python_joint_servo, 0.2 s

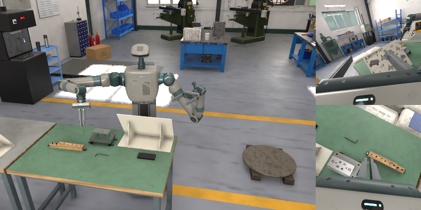R joints 78 80 -69 127 78 -79 39, 537 -421 1039, 42 5 -90, 14 -99 1, 11. L joints 6 33 46 142 -80 77 -18, 441 317 1184, 71 -70 -7, -71 -70 -13, 128. Torso joints 717. Base. Camera 2177 189 2002, -90 -2 -44, -2 100 -1
right.servo_j([1.360, 1.394, -1.203, 2.218, 1.355, -1.380, 0.689])
right.gripper.move(0.011)
left.servo_j([0.098, 0.584, 0.807, 2.484, -1.402, 1.351, -0.321])
left.gripper.move(0.128)
torso.move(0.717)
base.move(0.000, 0.000, 0.000)

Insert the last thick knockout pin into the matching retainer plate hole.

right.servo_j([1.405, 1.368, -1.226, 2.292, 1.495, -1.323, 0.413])
right.gripper.move(0.000)
left.servo_j([0.099, 0.586, 0.806, 2.484, -1.403, 1.350, -0.319])
